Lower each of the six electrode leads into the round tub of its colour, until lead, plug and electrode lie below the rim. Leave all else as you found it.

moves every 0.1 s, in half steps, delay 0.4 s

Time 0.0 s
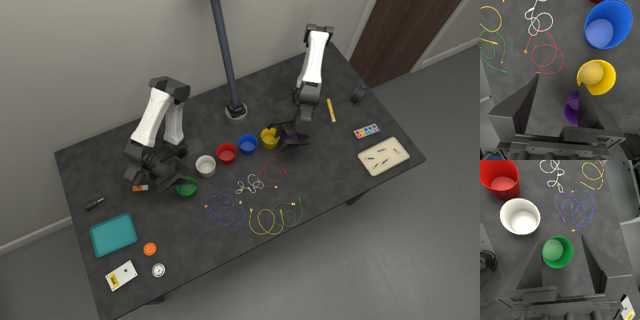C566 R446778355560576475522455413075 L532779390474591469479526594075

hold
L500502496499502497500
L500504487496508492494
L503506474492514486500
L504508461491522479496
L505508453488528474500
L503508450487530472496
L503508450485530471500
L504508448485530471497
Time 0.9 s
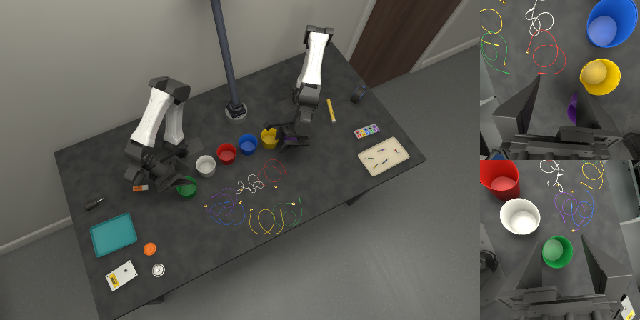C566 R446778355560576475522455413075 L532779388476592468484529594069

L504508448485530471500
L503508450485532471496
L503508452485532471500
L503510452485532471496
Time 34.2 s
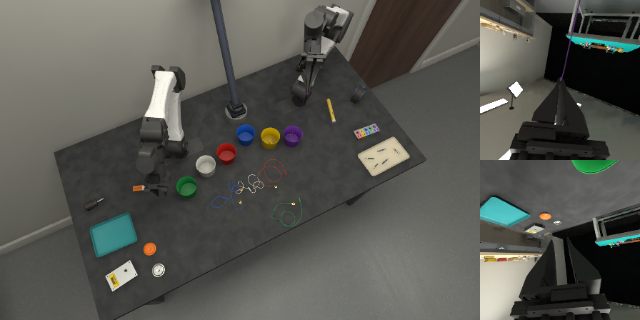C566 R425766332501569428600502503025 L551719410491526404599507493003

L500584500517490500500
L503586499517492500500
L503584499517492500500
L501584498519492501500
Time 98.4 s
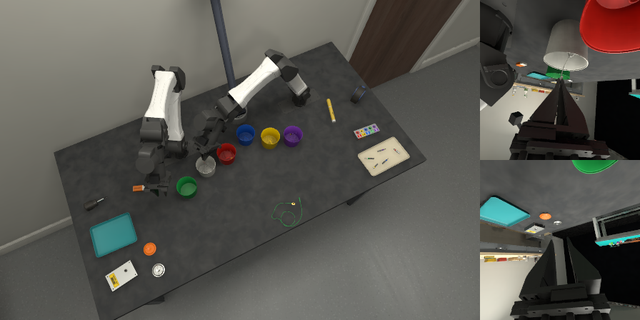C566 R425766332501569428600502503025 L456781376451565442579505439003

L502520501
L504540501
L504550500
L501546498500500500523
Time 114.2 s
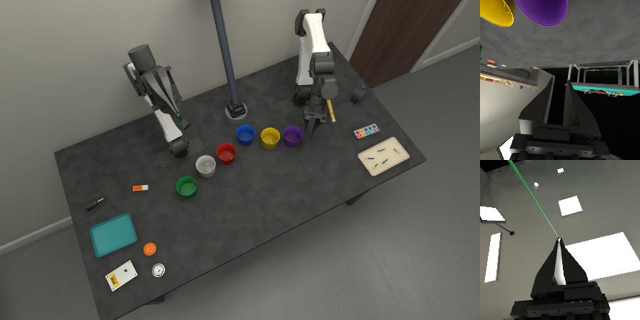C566 R458653351541438434584499554003 L561765397482566427597503478026

R464500504494524498500
hold
hold
hold
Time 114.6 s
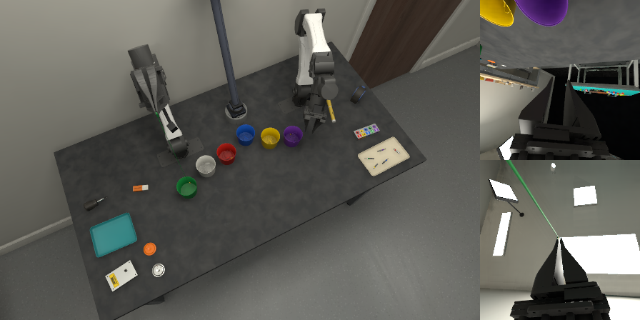C566 R447653353525431432593498536003 L561765397482566427597503478026

hold
hold
hold
hold
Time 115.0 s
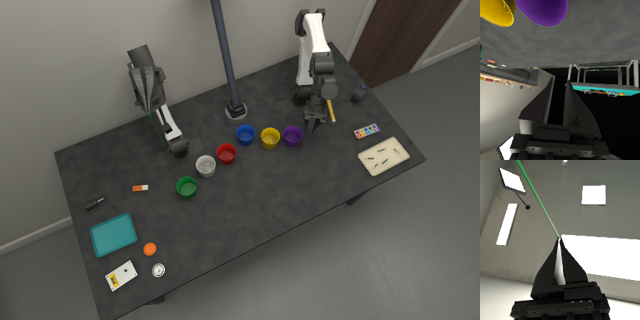C566 R443654353518430431596498527003 L561765397482566427597503478026

hold
hold
hold
hold
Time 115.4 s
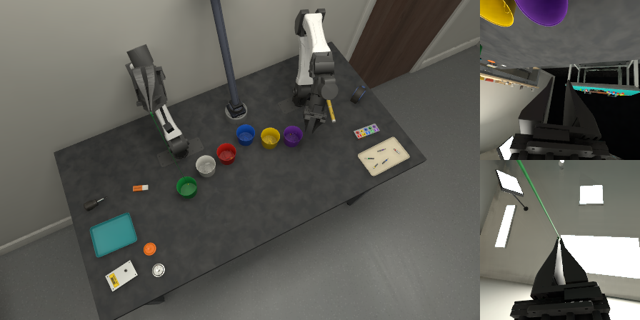C566 R443654353518430431596498527003 L561765397482566427597503478026

hold
hold
hold
hold
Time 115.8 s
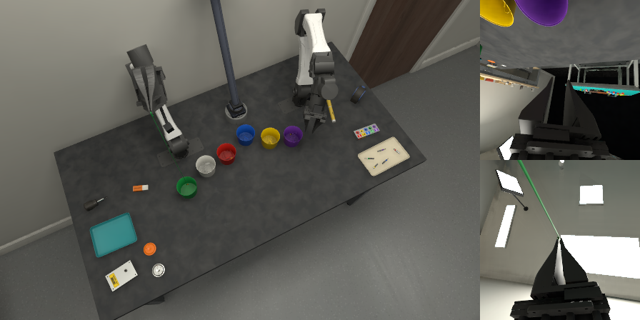C566 R443654353518430431596498527003 L561765397482566427597503478026

hold
hold
hold
hold
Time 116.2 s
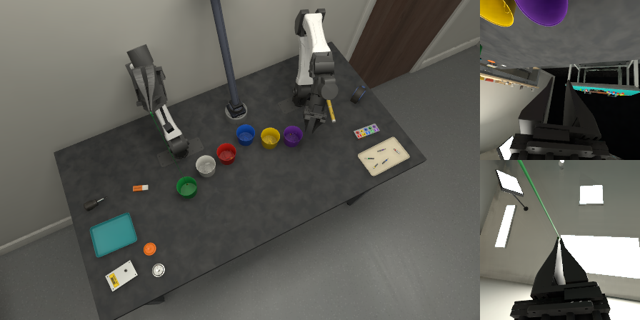C566 R443654353518430431596498527003 L561765397482566427597503478026

hold
hold
hold
hold
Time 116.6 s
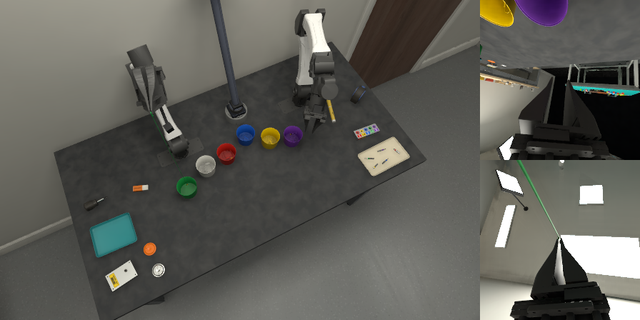C566 R443654353518430431596498527003 L561765397482566427597503478026

hold
hold
hold
hold
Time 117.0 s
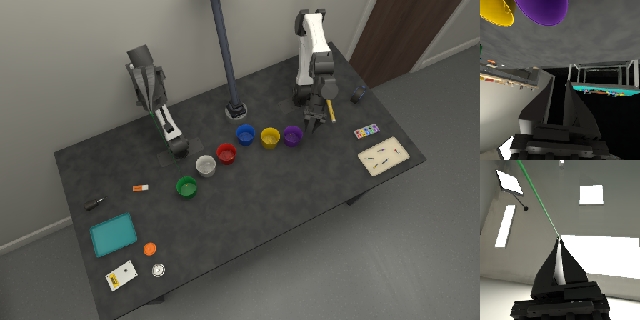C566 R443654353518430431596498527003 L561765397482566427597503478026

hold
hold
hold
hold
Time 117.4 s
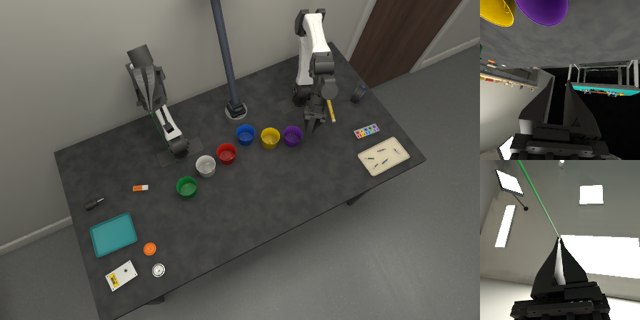C566 R443654353518430431596498527003 L561765397482566427597503478026

hold
hold
hold
hold
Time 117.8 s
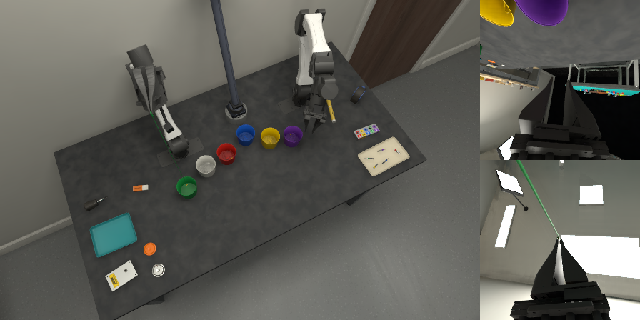C566 R443654353518430431596498527003 L561765397482566427597503478026

hold
hold
hold
hold
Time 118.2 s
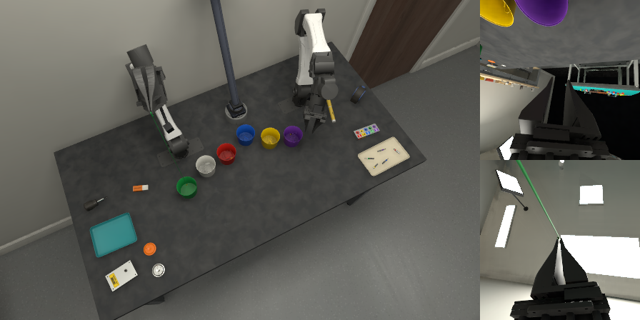C566 R443654353518430431596498527003 L561765397482566427597503478026

hold
hold
hold
hold
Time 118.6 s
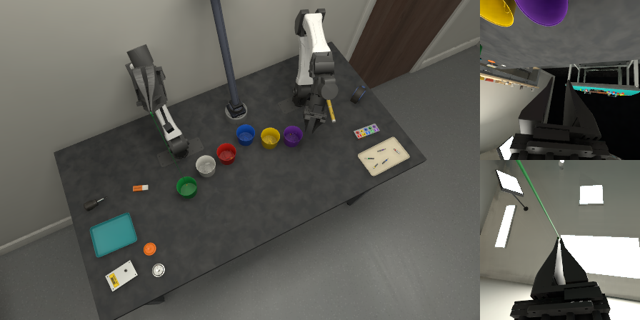C566 R443654353518430431596498527003 L561765397482566427597503478026

hold
hold
hold
hold
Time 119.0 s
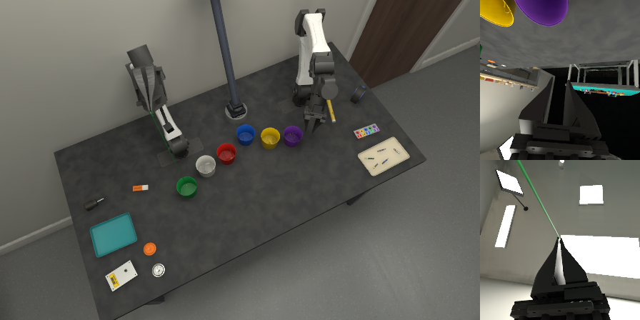C566 R443654353518430431596498527003 L561765397482566427597503478026

R494504504
R493516506498502499500
R496534505502500501500
R498550499506500502500
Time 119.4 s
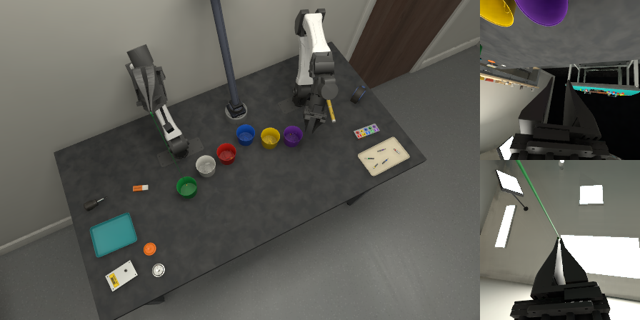C566 R443654353518430431596498527003 L561765397482566427597503478026

R500560496512500502500
R501566492518500504500
R503560486526500505500
R505552481531500507500
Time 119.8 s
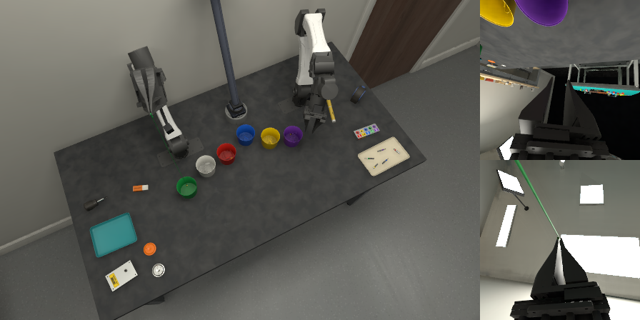C566 R442657354518430431596499527003 L561765397482566427597503478026

R505544481536498507500
R503534486538498506500
R502530490540500506500
R501530492542500507500
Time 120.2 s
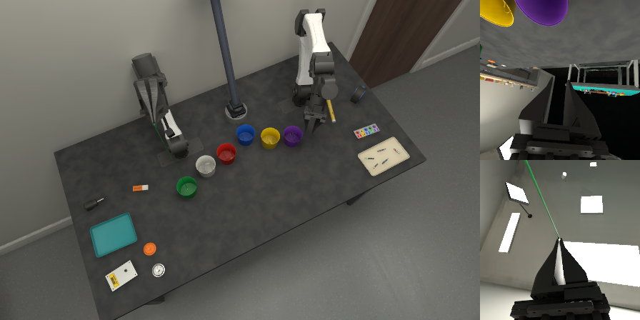C566 R442668353520438424597499526003 L561765397482566427597503478026

R500534494542500507500
R499534497543500505500
R499536504543500505500
R497538508543500505500
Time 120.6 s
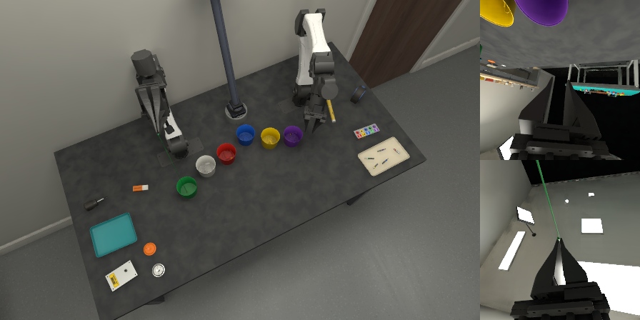C566 R443675349524459412597500526003 L561765397482566427597503478026

R497544514541500504500
R498550516539500504500
R498556516535502502500
R499560515533500502500
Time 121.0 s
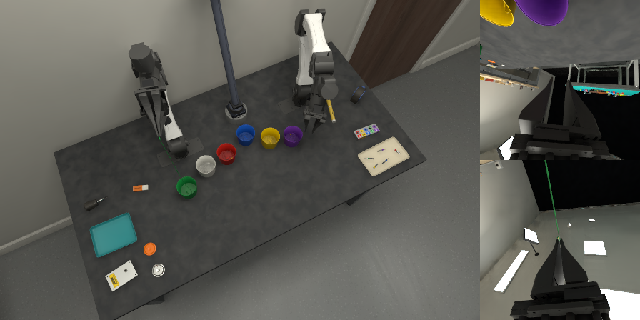C566 R443681349525486404597500525003 L561765397482566427597503478026

R498568510529502502500
R500574504525502501500
R500578500523504502500
R501578498523506502500
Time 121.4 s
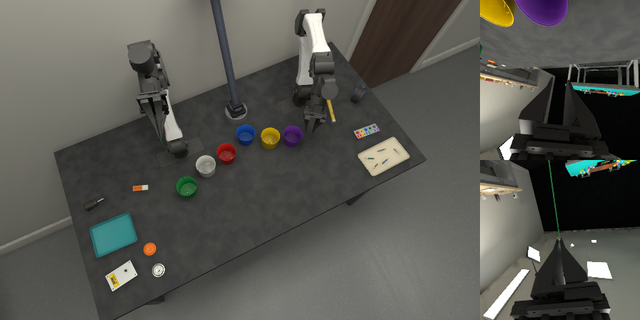C566 R442690351525511404597499525003 L561765397482566427597503478026

R503580499523508502500
R504584500523508502500
R504584500523508502500
R504584501523508502500
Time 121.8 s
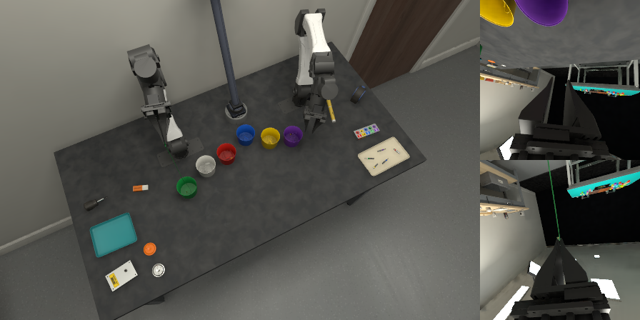C566 R442703352524528407597499524003 L561765397482566427597503478026

R504582501523510502500
R503582499523512502500
R503582497521514501500
R503582497521516501500
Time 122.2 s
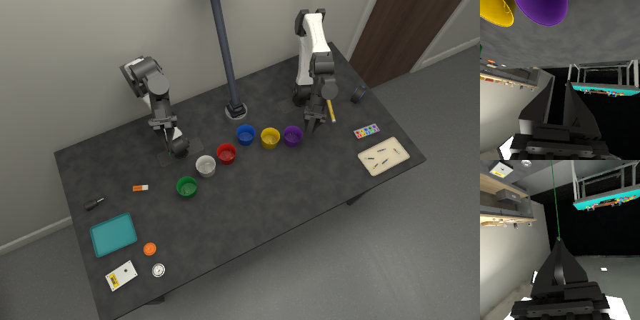C566 R442718352518541410598497518003 L561765397482566427597503478026

R505580498519516501500
R503580497517516500500
R503580497518518498500
R503578497518518498500
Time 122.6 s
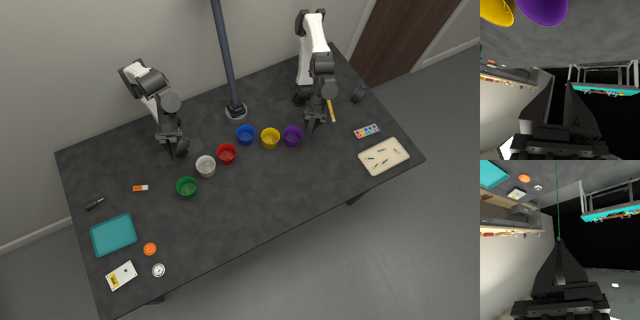C566 R443733351510553416599496509003 L561765397482566427597503478026

R503576497516518497500
R502578494516518497500
R501580496517520495500
R503580499517518495500
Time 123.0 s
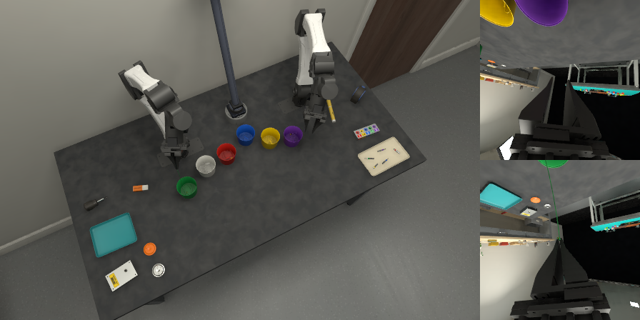C566 R443748351500563422600496497003 L561765397482566427597503478026

R504584501517518494500
R506582502515518493500
R504574501513516494500
R504564501510514495500
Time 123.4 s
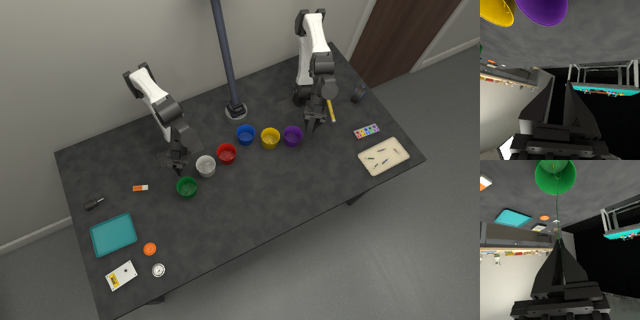C566 R443763350491570429599496484003 L561765397482566427597503478026

R503546499508512496500
R503530499
R503514499503504499500
R502506501
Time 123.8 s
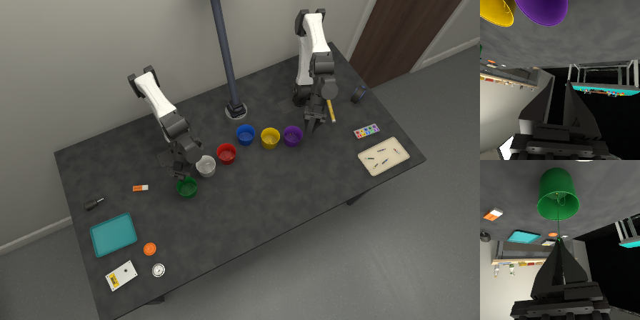C566 R443778350485577438596496472003 L561765397482566427597503478026

hold
hold
R501522498
R504544495
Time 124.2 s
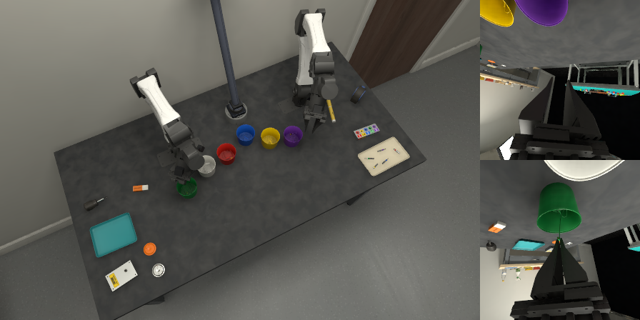C566 R443784350483579441594496467003 L561765397482566427597503478026

R505552493
R505548493499500497523
R504532495
R503516497500500500500
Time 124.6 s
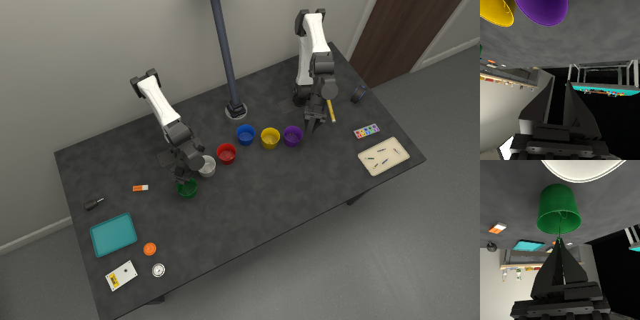C566 R443785350483579441594496466003 L561765397482566427597503478026

hold
hold
hold
hold
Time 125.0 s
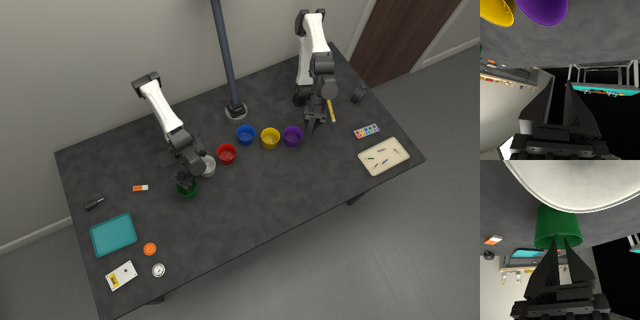C566 R444794349483579441594495466025 L561765397482566427597503478026

hold
R503484499498496499500
R503464499496490500500
R503438497496482500500
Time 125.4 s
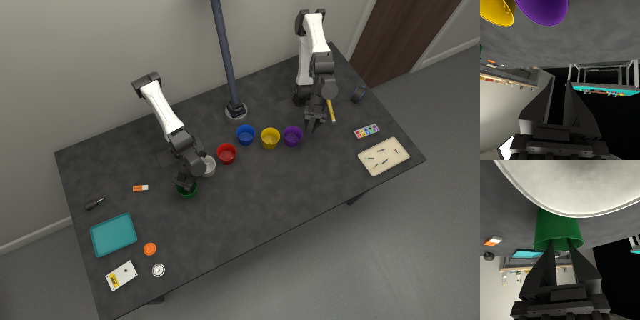C566 R444795349483579442594496466026 L561765397482566427597503478026

R501422496493474502500
R499416491493468502500
R495424485492464504500
R493442478490462503500
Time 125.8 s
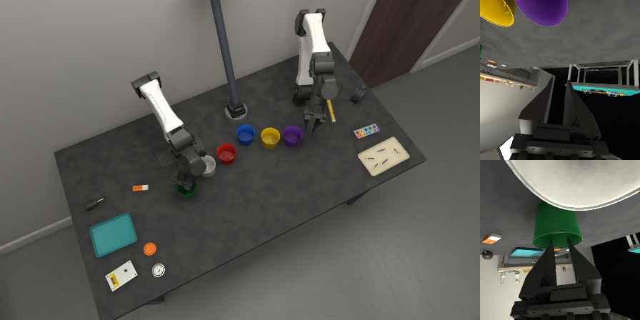C566 R444792349484579440595495469026 L561765397482566427597503478026

R492456476490462503500
R491464471490462503500
R492468469489462502500
R492470469489464502500
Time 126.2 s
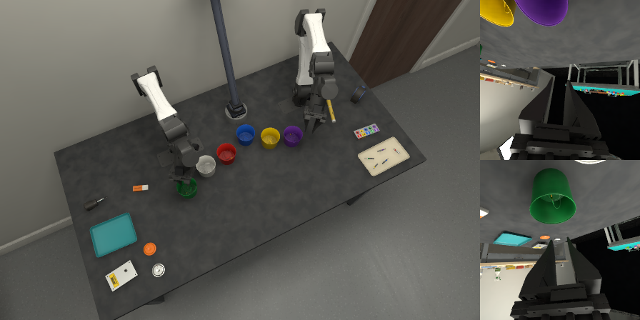C566 R444777347496575434599495488026 L561765397482566427597503478026

R491472471491468501500
R493478478493476502500
R495484483494484500500
R497490490496490500500
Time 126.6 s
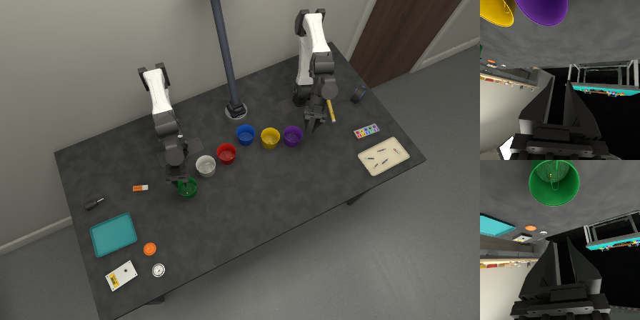C566 R443770342511572431599497513026 L561765397482566427597503478026

hold
hold
hold
hold
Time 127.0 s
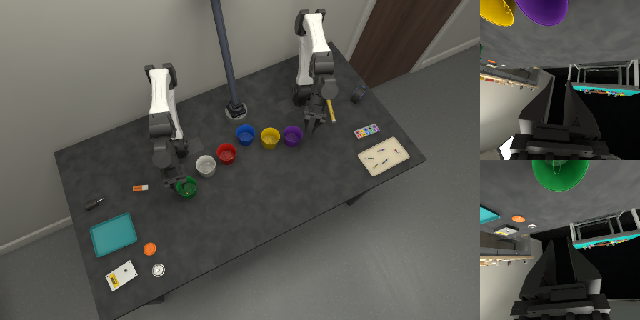C566 R441766338523568431595498530026 L561765397482566427597503478026

hold
hold
hold
hold
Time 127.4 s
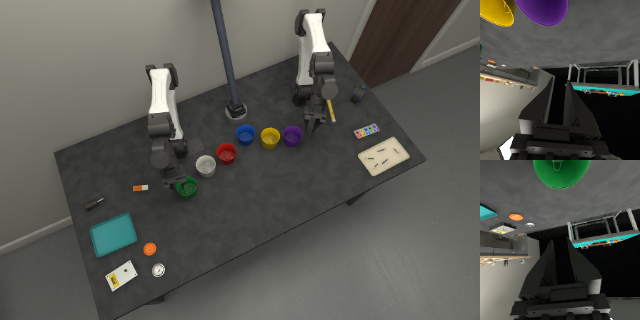C566 R441765337524568431595499532026 L561765397482566427597503478026

hold
hold
hold
hold
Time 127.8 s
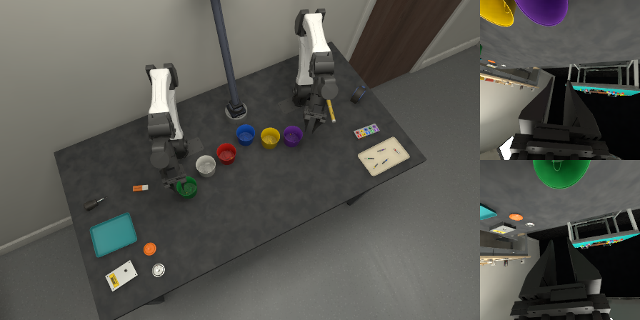C566 R441765337524568431595499532026 L561765397482566427597503478026

hold
hold
hold
hold
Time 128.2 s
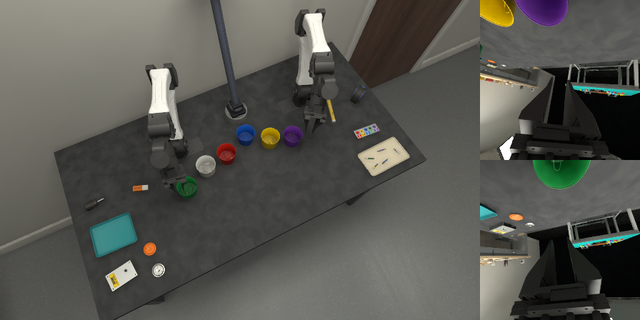C566 R441765337524568431595499532026 L561765397482566427597503478026

done
